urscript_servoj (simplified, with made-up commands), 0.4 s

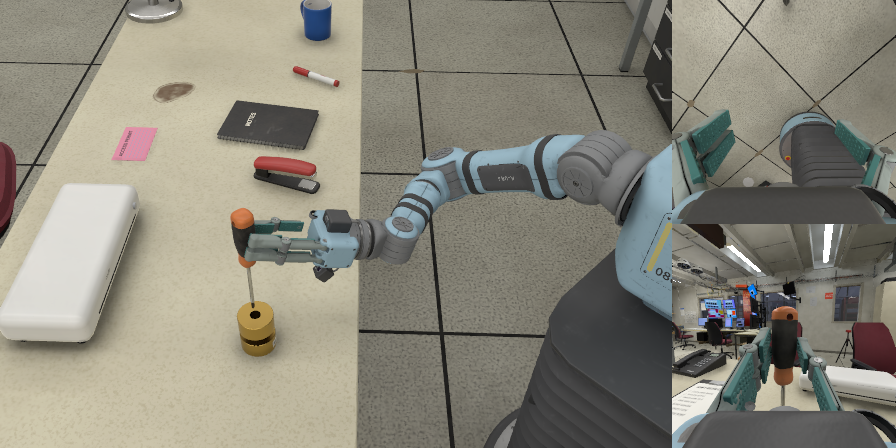R joints -3 59 118 -41 -50 89, 482 -488 245, 85 -44 28, -46 -89 0, 33. L joints 69 0 46 0 -114 0, 552 211 60, 0 0 -100, 0 -100 0, 120. Torso joints 179. Camera 894 120 951, -50 -53 -68, -73 68 0
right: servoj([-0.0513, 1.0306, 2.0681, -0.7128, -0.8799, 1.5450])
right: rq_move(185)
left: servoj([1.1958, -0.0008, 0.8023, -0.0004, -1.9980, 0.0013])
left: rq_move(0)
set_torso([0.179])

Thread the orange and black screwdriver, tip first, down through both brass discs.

right: servoj([-0.0777, 1.0183, 2.0488, -0.7586, -0.8620, 1.5771])
right: rq_move(219)
